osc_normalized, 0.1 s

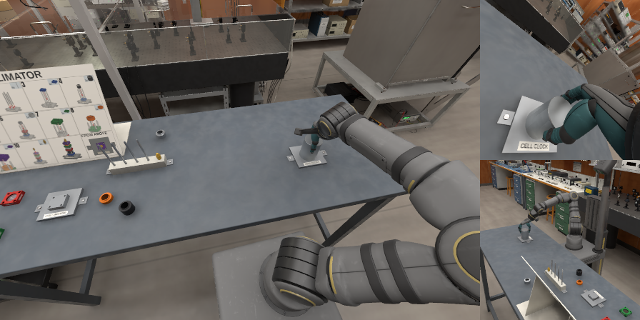R 399 -202 68, 1 -1 -100, 87 -50 2, 51, tips 11 8 104, 19 73 108, 4 71 105. Base. Camera 11 141 542, 61 -15 -78, -23 -97 0

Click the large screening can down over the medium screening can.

[-0.001, 0.000, 0.010, 0.000, 0.000, 0.000, 0.09, 0.000, 0.000, 0.000, 0.000, 0.000, 0.000, 0.000, 0.000, 0.000, 0.000, 0.000, 0.000]
